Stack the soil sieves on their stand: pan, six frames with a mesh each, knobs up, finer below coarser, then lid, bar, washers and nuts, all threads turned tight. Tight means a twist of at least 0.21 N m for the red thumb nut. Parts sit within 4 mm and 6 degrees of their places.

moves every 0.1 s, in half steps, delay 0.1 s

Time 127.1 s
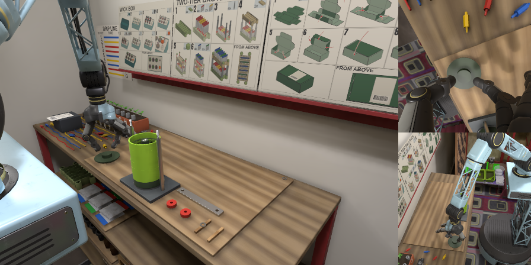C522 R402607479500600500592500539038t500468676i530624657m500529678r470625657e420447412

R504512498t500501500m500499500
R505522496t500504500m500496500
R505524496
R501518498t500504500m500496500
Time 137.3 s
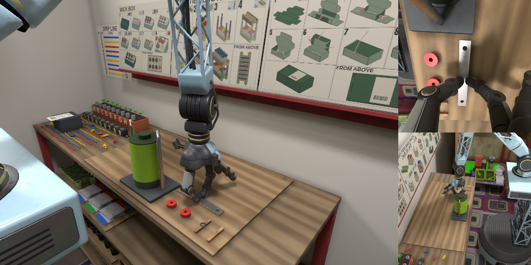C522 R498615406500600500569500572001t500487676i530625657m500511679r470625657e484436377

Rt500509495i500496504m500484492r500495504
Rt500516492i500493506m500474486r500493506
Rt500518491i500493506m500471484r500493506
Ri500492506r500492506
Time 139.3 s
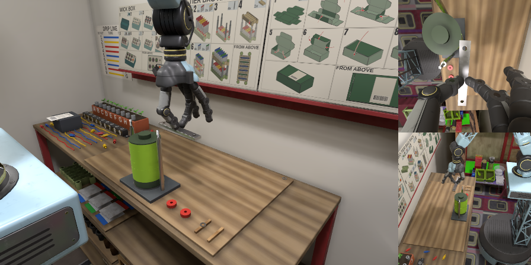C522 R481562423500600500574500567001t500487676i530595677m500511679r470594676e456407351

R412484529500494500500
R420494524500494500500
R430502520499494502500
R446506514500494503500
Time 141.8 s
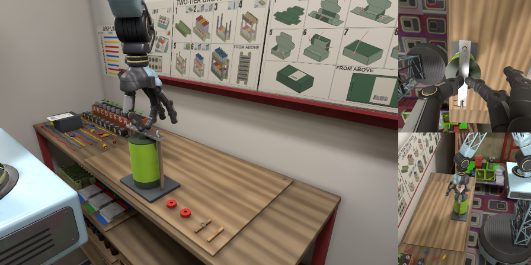C522 R455567431500600500569500572001t500487676i530594677m500511679r470594676e448408359

R498502499t500516492i500503498m500474486r500503499
R500504500t500505496i500515492m500489493r500512494
Rt500493499i500524486m500505498r500522488
R500500500t500489500i500521486m500512500r500521487
R500488500t500488500i500515489m500514501r500516489
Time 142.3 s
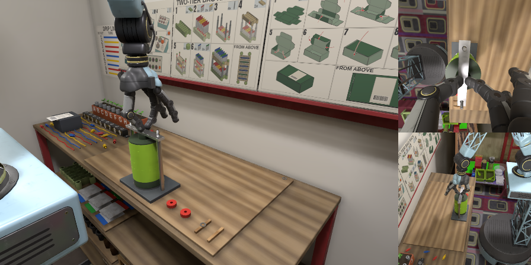C522 R455568431500600500569500572002t500485675i530608670m500510677r470605671e448408359

R498476499t500492501i500506495m500510502r500511491
R501468498t500497500m500503500
R501466498i500505496
R500478500
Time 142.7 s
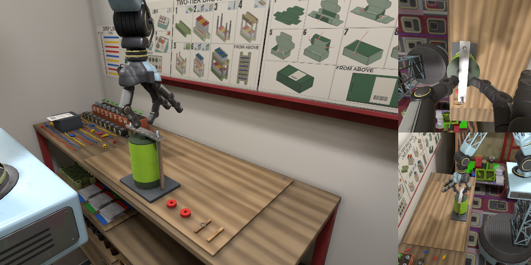C522 R455563431500600501569500572024t500475676i530622660m500523678r470623658e446406356

Rr500501499
hold
hold
Rt500499501m500501501
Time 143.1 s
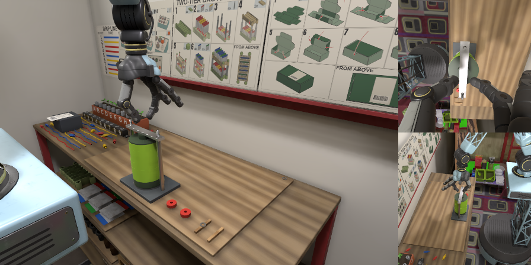C522 R455560431500600500569500572024t500475676i530623659m500522678r470624657e445405354

Rt500490504m500510504
Rt500468507m500531506
Rt500446503m500550503
Rt500444498m500551498
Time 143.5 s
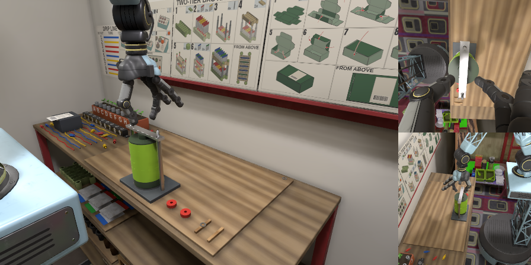C522 R455560431500600500569500572060t500458681i530623659m500541683r470624657e445405354

Rt500458493m500539494
Rt500478494m500522495
Rt500489496
Rt500495498
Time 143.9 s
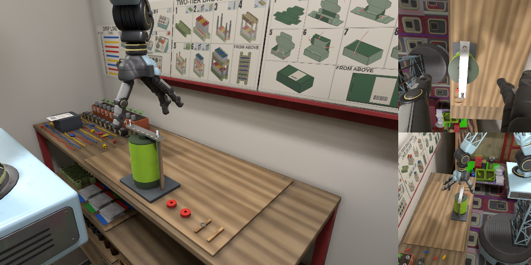C522 R455560431500600500569500572152t500411677i530623659m500589679r470624657e445405354

R501504498t500499499m500499500
R506508492t500505500m500495500
R513516485t500508500m500491500
R519524477t500510499m500490499
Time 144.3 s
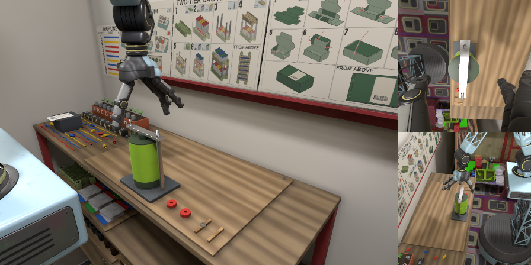C522 R456561430500600500569500572152t500411677i530623659m500587679r470624657e445406354

R522530472500498500500t500510499m500490499
R528536466t500509499m500490499
R534542458t500507500m500490500
R535544456t500506500m500490500
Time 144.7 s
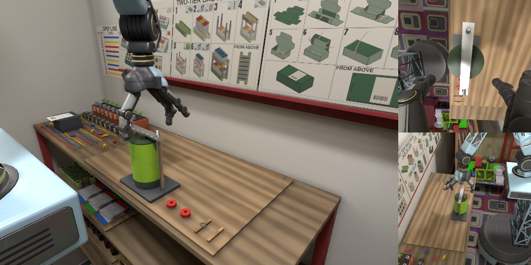C522 R462567423500600500569500573127t500423676i530623659m500573678r470624657e448406354

R535544454t500506500m500489500e529508501
R537546455t500507500m500489500e530510502
R537546455t500508500m500488500e528512502
R537546455t500508499m500489500e528512505
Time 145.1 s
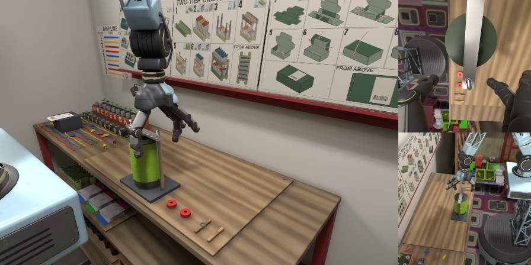C522 R470577413499600501568500573107t500430676i530623659m500560678r470624657e455409355

R535544454t500509499m500488500e529512508
R537546455t500509500m500488496e529514508
R535548456498500499500t500509500m500488490e530518509
R537546458t500509500m500489485e533518508
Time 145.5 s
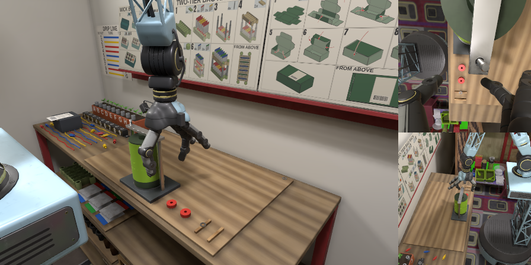C522 R478588402499600500568500573079t500441676i530623659m500543674r470624657e464414358

R535546456t500509500m500490486
R535548456t500509499m500491492
R535548456t500510493m500490496
R537548458t500511488m500490499
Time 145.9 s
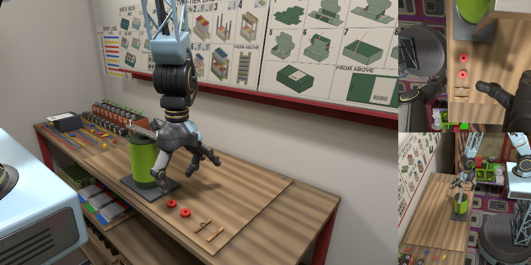C522 R485597394499600500568500573059t500449675i530623659m500532661r470624657e471418361

R536548459t500511484m500495500
R536548459t500511488m500495500
R535548461t500510493m500496500
R531544466t500508498m500496500
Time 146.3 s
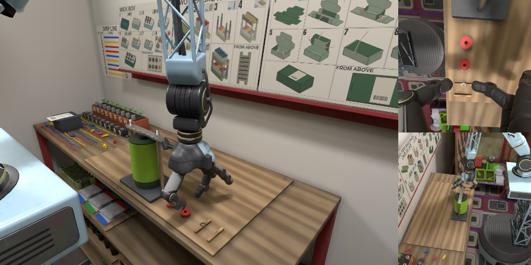C522 R493607385499600500568501573036t500465659i530623659m500524660r470624657e481424364

R528538471t500506500
R522530476501502498500t500505500
R515522481t500506500
R507512490t500505500
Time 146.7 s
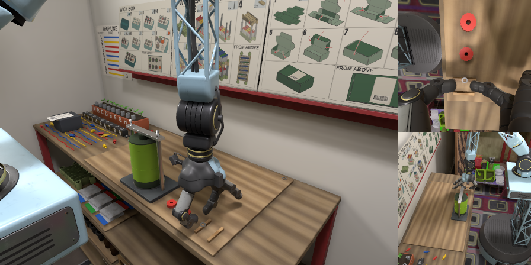C522 R499614379500600500569500572025t500472658i530623659m500521660r470624657e488431366

Rt500505500
R500502500t500500499i500501499m500497499r500499501
Rt500501500i500502498m500499500r500501500
R500504500m500499500r500500501
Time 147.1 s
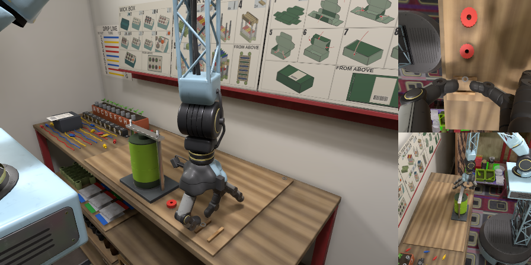C522 R499615379500600500569500572020t500476657i530622659m500519660r470625657e489432366

R502510501t500502500i500503497m500501500
R503518502r500499501
R503522502t500501500
R503520502i500504496r500502498
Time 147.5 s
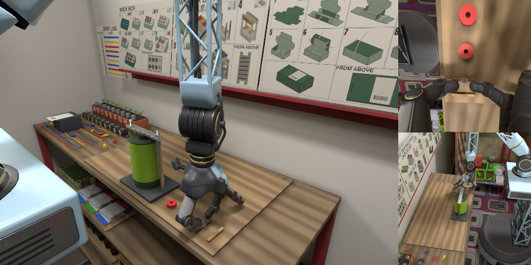C522 R500617379500600500569500572019t500477658i530622660m500520660r470623658e490434368

R502514501r500501499
R500510500r500501499
R500506500r500502498
hold
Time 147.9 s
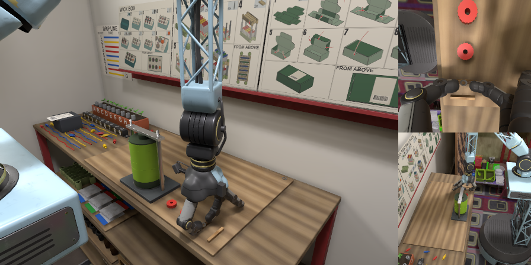C522 R500620379500600500569500572019t500477657i530622659m500520660r470623659e492436370

hold
Rt500503500i500503497m500497500r500502498
Rt500505500m500496500
hold
Ri500503497m500496501
Rt500503501m500496501
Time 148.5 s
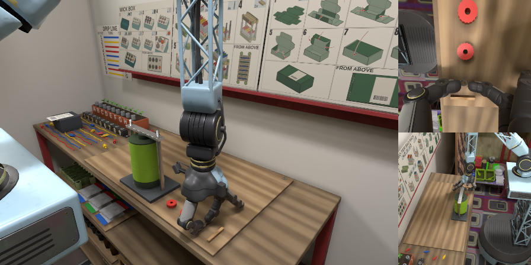C522 R500620379500600500569500572012t500481657i530621660m500517659r470622659e492436370

Rt500503501m500496501
Rt500503500m500495500
Rt500500499m500498499r500502498
Rt500501498i500500499m500495497r500499501
Ri500496503r500495504
